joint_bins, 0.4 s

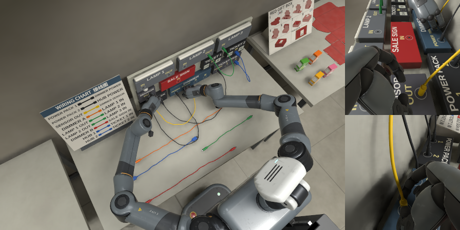R joints 46 58 -75 80 12 -4 -5, 718 -240 39, 78 -22 -59, 20 97 -10, 0, tips 14 35 106, 25 55 109, 6 45 63, -14 42 56. L joints 64 50 -75 78 -51 7 76, 718 23 190, 79 -11 -61, -3 98 -22, 9, tips 17 -29 108, 26 -64 109, 6 -44 75, -13 -40 67. Torso joints 641. Base. Camera 162 287 1279, 34 -26 -90, -60 -80 0

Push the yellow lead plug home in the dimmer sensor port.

114 125 146 120 131 151 132 1 128 128 128 128 128 128 128 128 128 128 128 128 128 128 128 128 128 128 128 25 128 128 128 128 128 128 128 128 128 128 128 128 128 128 128 128
